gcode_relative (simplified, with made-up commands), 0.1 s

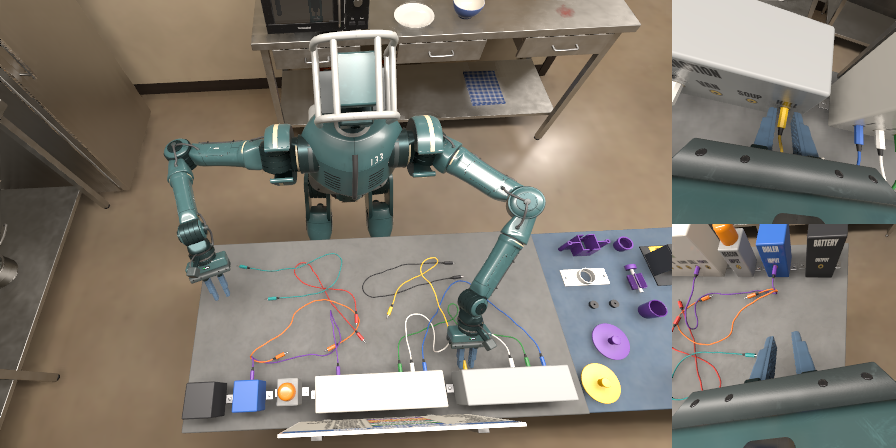R 412 -413 171, 61 19 -77, 29 -96 0, 22. L 636 296 58, 68 -2 -73, 0 -100 3, 22. Base. Camera 702 -68 1159, -45 1 -89, 6 100 -2

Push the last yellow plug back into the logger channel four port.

T2 G91 G1 X-8.7 Y-3.0 Z8.7 A0.0 B0.3 C-0.8 S21.5
